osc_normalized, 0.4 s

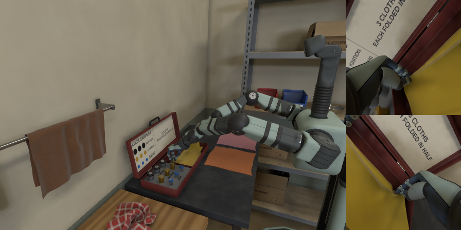R 697 -64 35, 15 1 -99, 99 0 15, 0, tips 7 44 101, 17 35 103, 3 57 104, -11 43 102. L 710 127 31, 15 1 -99, -99 0 -15, 0, tips 12 -29 104, 17 -38 104, 4 -44 104, -11 -39 103. Base. Camera 268 1049 616, 41 -86 -30, -90 -43 -2

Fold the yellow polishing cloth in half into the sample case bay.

[0.025, -0.001, -0.023, 0.007, -0.015, -0.003, 0.99, 0.000, 0.000, 0.000, 0.000, 0.000, 0.000, 0.000, 0.000, 0.000, 0.000, 0.000, 0.000, 0.035, 0.001, -0.020, -0.005, -0.016, 0.001, 0.99, 0.000, 0.000, 0.000, 0.000, 0.000, 0.000, 0.000, 0.000, 0.000, 0.000, 0.000, 0.000, 0.000, 0.000, 0.000]
